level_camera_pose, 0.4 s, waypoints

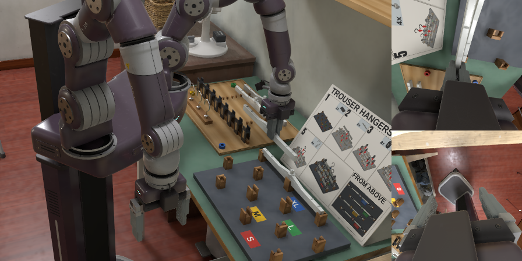R -36 720 760, 0 100 0, -86 0 -52, 94. L 292 808 1286, 1 100 1, -92 1 -40, 10. Base. Camera 931, 3 53 85, 100 -6 0
R491680440500600500414500448094 L573702571501600501408501460010 B500500500

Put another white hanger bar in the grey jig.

L577698533502600500408501461000
